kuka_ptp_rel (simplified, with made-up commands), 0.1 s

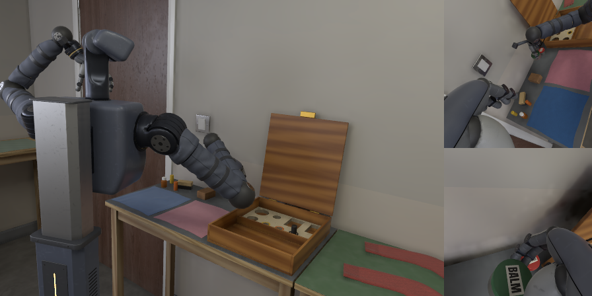R joints 25 45 -22 120 15 -112 95, 503 -358 108, 19 8 -98, 38 -93 0, 51, tips 15 8 124, 24 75 126, 6 75 125, -10 43 56, -22 42 51. L joints 111 60 -46 119 -52 95 -162, 300 181 483, -1 -4 -100, -47 88 -3, 96, tips 15 12 123, 21 -106 124, 4 -106 125, -13 -107 122, -28 -104 102. Torso joints 697. Base. Camera -856 -607 564, 95 21 -22, 23 -97 6

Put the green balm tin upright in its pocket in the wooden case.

R: PTP_REL {A1 -1.24, A2 1.72, A3 2.03, A4 1.15, A5 1.59, A6 0.14, A7 -0.33}
R: GRIP(36.4)
